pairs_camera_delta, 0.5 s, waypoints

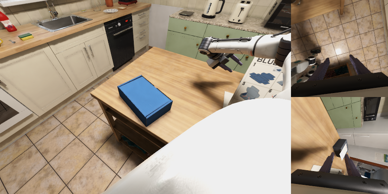R 514 -175 659, 86 26 44, 51 -54 -67, 44. L -569 220 312, 0 66 75, -73 -51 45, 84. Base. Head -34 49. Camera 1362, 0 -66 -75

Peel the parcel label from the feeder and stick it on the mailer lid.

R: position x=+20 y=+18 z=-34 rotation rx=-4.5 ry=+9.2 rz=+4.2 | L: position x=+0 y=+0 z=+0 | base forward=+0 left=+0 turn_left=+0.0
